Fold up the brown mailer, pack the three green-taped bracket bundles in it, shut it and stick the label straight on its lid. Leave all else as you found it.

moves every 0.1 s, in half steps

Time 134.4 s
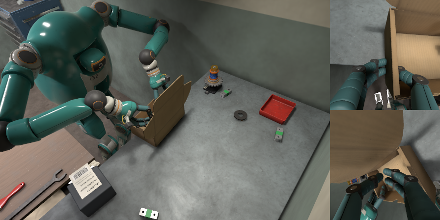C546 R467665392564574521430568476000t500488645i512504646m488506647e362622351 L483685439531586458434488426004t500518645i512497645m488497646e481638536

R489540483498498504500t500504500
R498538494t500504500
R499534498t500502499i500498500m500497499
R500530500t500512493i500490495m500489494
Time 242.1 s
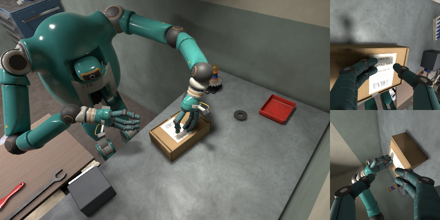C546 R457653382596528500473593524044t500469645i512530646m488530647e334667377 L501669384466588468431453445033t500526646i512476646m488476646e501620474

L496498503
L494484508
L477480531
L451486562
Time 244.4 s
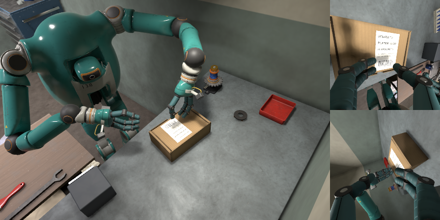C546 R457653382596528500473593524044t500469645i512530646m488530647e334667377 L498662400468589468430455444036t500526646i512473647m488473647e507618491

L578464549500498491500
L587464553498496490500
L586464555498496490500i500501500
L581466552500498491500
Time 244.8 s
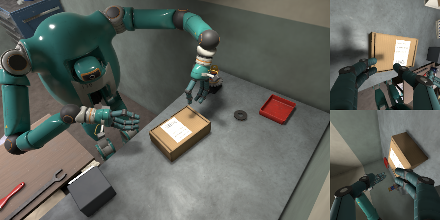C546 R457653383596528500473593524044t500469645i512530646m488530647e334667377 L517654411476591466429460443035t500526646i512474647m488474647e510612500

L573470546500498491500
L551480532
L527490517499498497500
L511496506
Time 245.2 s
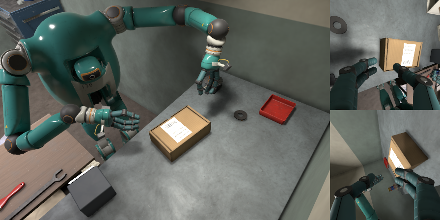C546 R457653382596528500473593524044t500469645i512530646m488530647e334667377 L527650417479591465428462442035t500526646i512475647m488475647e510609505

L502498501501500498500
hold
hold
L500502500
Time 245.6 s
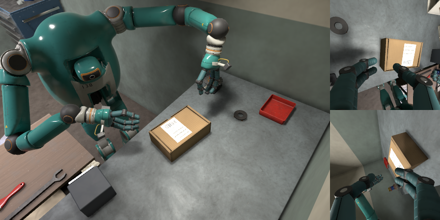C546 R457653382596528500473593524044t500469645i512530646m488530647e334667377 L527650417480592466428463442035t500526646i512475647m488475647e510609505

hold
hold
hold
hold
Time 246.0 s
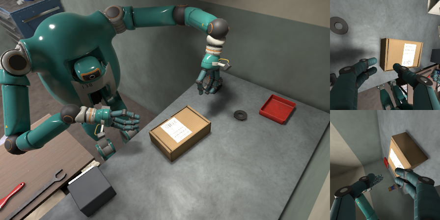C546 R457653382596528500473593524044t500469645i512530646m488530647e334667377 L527650417480592466428463442035t500526646i512475647m488475647e510609505

hold
hold
hold
hold
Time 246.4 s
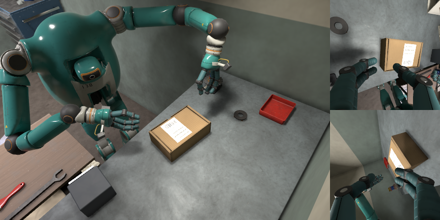C546 R457653382596528500473593524044t500469645i512530646m488530647e334667377 L527650417480592466428463442035t500526646i512475647m488475647e510609505

done
